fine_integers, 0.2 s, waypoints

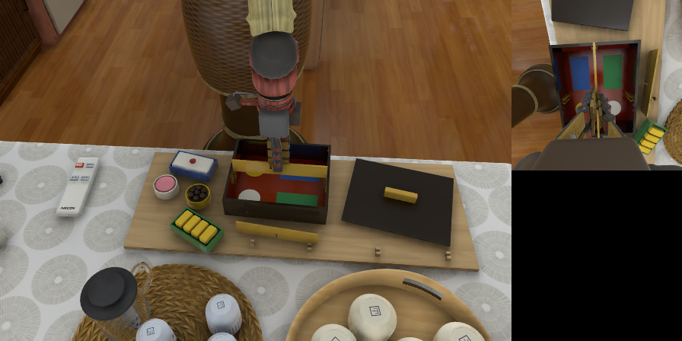R 573 -37 96, -1 3 -100, 94 -34 -2, 3. Camera 1172 -175 792, -64 9 -76, 19 98 -4
57329,-3722,9614,-25513,-17843,-130,256

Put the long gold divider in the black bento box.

57332,-3594,8744,-25524,-17871,-75,33
